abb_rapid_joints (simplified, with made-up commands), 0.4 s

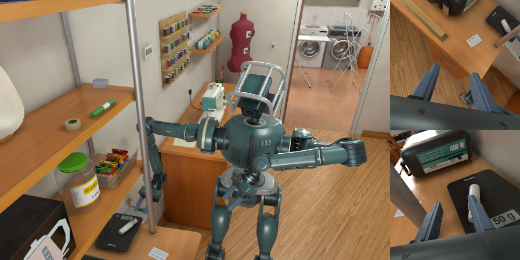R joints 43 95 -128 111 -77 -70 -17, 258 -505 100, 94 -16 -31, -17 -98 -2, 42. L joints 124 25 -108 124 -92 42 -132, 372 -54 360, 30 -52 -80, -85 -52 2, 50. Torso joints 436. Camera 1233 44 1151, -85 -23 -48, -26 96 0
T_ROB_R: MoveAbsJ [43.2,95.0,-128.2,110.7,-76.6,-69.8,-17.4], v10, fine, tool0;
T_ROB_R: g_MoveTo 41.9;
T_ROB_L: MoveAbsJ [123.8,24.9,-108.0,124.3,-92.2,41.9,-132.5], v10, fine, tool0;
T_ROB_L: g_MoveTo 50.0;
Set_torso [436.5];

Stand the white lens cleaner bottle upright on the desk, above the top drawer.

T_ROB_R: MoveAbsJ [40.3,95.6,-118.9,113.1,-59.5,-58.5,-23.8], v100, fine, tool0;
